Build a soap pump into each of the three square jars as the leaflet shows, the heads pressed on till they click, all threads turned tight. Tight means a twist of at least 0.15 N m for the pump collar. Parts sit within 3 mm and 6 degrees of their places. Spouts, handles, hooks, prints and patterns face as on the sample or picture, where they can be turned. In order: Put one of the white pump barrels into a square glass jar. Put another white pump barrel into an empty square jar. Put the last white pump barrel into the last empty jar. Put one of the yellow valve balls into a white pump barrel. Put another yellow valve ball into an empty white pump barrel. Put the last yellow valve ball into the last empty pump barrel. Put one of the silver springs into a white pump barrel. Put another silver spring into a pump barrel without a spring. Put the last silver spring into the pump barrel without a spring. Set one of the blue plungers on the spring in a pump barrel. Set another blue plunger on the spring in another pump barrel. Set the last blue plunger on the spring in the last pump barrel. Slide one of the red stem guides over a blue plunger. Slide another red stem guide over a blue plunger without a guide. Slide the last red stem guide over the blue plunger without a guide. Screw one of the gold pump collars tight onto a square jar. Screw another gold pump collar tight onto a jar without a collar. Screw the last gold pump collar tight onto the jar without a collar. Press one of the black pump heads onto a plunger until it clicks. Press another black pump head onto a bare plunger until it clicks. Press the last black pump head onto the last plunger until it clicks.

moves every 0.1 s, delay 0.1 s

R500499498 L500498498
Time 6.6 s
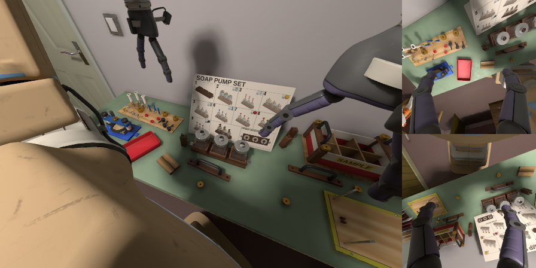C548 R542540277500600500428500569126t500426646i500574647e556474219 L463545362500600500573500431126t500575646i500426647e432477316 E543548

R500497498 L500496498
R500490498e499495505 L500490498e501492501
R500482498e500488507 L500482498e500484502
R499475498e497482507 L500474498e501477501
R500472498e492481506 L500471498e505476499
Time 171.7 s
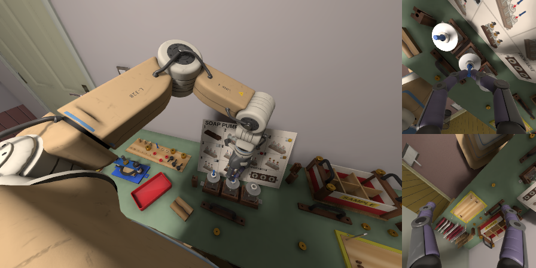C542 R602565232500600500462500593126t500426646i500574647e610490178 L534618320498600499585502552001t500509645i500492646e488523330 E538542

L499508500
L499508500
L498506500i500534478
hold
hold
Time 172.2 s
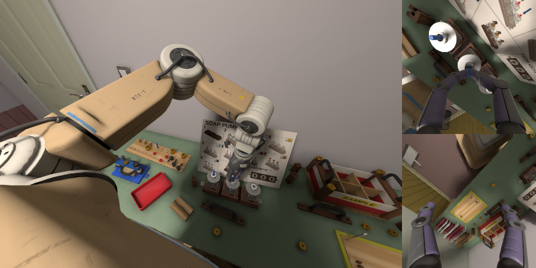C542 R602565232500600500462500593126t500426646i500574647e610490178 L534620320498600499585502553000t500509645i500492646e488524330 E538542

hold
L499500500
L499498501t500483491i500526485
L499498501t500494497i500510496
Lt500501500i500499500
Lt500503500i500497500
Lt500504500i500496500
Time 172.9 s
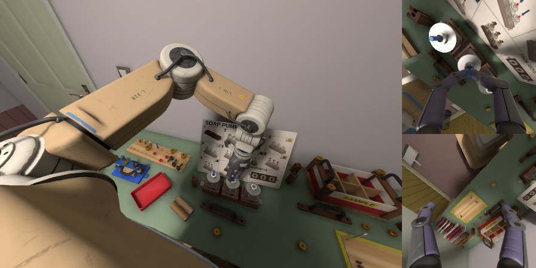C542 R602565232500600500462500593126t500426646i500574647e610490178 L534620320498600499585502553004t500511645i500490647e488524330 E538542

hold
Lt500501500
Lt500501500i500497500
L498497499t500502501i500497500
L498492499
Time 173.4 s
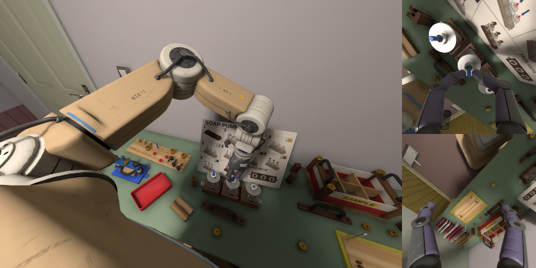C542 R602565232500600500462500593126t500426646i500574647e610490178 L534620320498600499585502553011t500514645i500486646e488524330 E538542

L498485501t500502501
L492474505499499500500e490481501
L484466510499498500500
L470471518500496500500
L460483526500493500500
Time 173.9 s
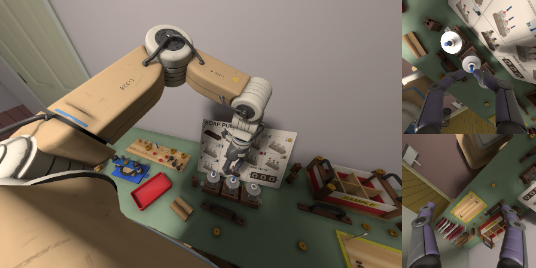C542 R602565232500600500462500593126t500426646i500574647e610490178 L530609323499600498584502554015t500516646i500484646e483516331 E538542

L453494531500491500500
L452500532500490500500
L451503532500489501500
L451503531500488501500
L452503531501487501500e458503507
